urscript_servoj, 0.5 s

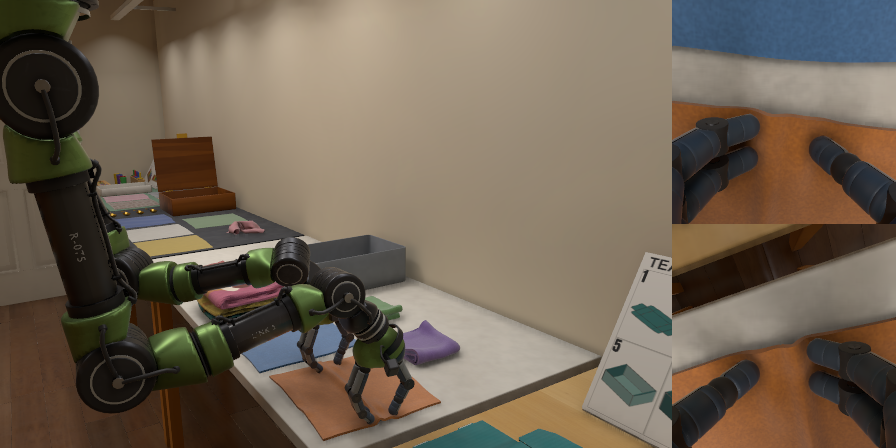R joints 4 1 104 -6 -64 -171, 534 -263 19, 1 0 -100, -98 21 -1, 30, tips 0 -24 145, 12 23 146, -12 23 146. L joints -34 15 87 -23 -68 -144, 543 -47 19, 0 0 -100, 100 0 0, 32, tips 0 25 146, 12 -24 146, -12 -24 146. Torso joints 624. Base. Camera 54 -1006 538, 47 86 -21, 88 -48 -3
servoj([0.0695, 0.0127, 1.8141, -0.0999, -1.1255, -2.9912]) # right
rq_move(194) # right
set_thumb([0.000, -0.024, 0.145]) # right
set_index([0.012, 0.023, 0.146]) # right
set_middle([-0.012, 0.023, 0.146]) # right
servoj([-0.5995, 0.2544, 1.5126, -0.4022, -1.1871, -2.5050]) # left
rq_move(191) # left
set_thumb([0.000, 0.025, 0.146]) # left
set_index([0.012, -0.024, 0.146]) # left
set_middle([-0.012, -0.024, 0.146]) # left
set_torso([0.624])
set_base([0.000, 0.000, 0.0000])

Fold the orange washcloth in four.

servoj([0.0694, 0.0103, 1.8090, -0.1000, -1.1218, -2.9905]) # right
rq_move(255) # right
set_thumb([0.000, -0.004, 0.139]) # right
set_index([0.012, 0.006, 0.143]) # right
set_middle([-0.012, 0.005, 0.143]) # right
servoj([-0.5997, 0.2523, 1.5086, -0.4024, -1.1837, -2.5032]) # left
rq_move(255) # left
set_thumb([0.000, 0.006, 0.140]) # left
set_index([0.012, -0.008, 0.143]) # left
set_middle([-0.012, -0.008, 0.144]) # left
